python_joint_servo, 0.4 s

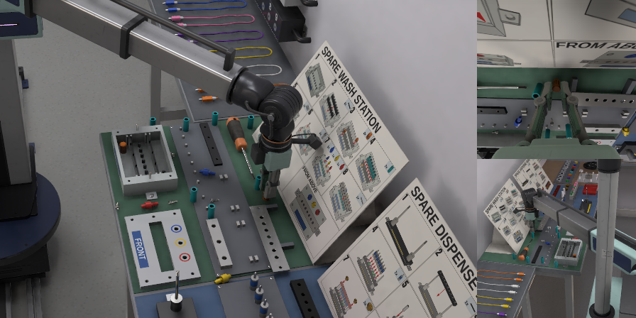R joints -46 85 231 231 0 -85 -49, 683 665 34, 0 0 -100, 100 9 0, 15. Torso joints 699. Base. Camera 1760 216 1137, -71 25 -66, 25 96 9
arm.servo_j([-0.810, 1.487, 0.231, 0.231, 0.001, -1.488, -0.848])
arm.gripper.move(0.015)
torso.move(0.699)
base.move(0.000, 0.000, 0.000)

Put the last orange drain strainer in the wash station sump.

arm.servo_j([-0.806, 1.529, 0.223, 0.223, 0.001, -1.529, -0.853])
arm.gripper.move(0.010)
